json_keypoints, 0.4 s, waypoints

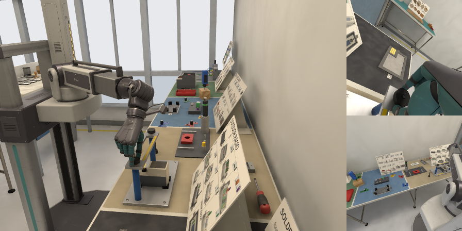R 527 -510 168, 0 0 -100, -21 -98 0, 12, tips 14 24 122, 15 70 123, 7 33 70, -8 29 65, -17 31 57. Base. Camera 767 -1233 587, -14 93 -34, 99 14 -3
{"arm": {"points": [527.2, -510.3, 288.0, 530.9, -494.2, 168.1, 524.1, -525.6, 167.9], "thumb": [14.4, 24.2, 122.1], "index": [14.7, 70.1, 123.0], "middle": [6.9, 32.5, 69.6], "ring": [-7.7, 28.8, 65.4], "little": [-17.0, 30.9, 56.9]}, "base": [0.0, 0.0, 0.000]}

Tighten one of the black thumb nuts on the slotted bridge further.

{"arm": {"points": [526.8, -510.8, 287.9, 528.1, -488.8, 168.0, 526.3, -531.8, 167.8], "thumb": [15.5, 17.0, 122.1], "index": [15.1, 77.5, 123.0], "middle": [6.9, 32.5, 77.4], "ring": [-8.2, 29.2, 72.1], "little": [-17.2, 31.4, 63.4]}, "base": [0.0, -0.6, 0.000]}
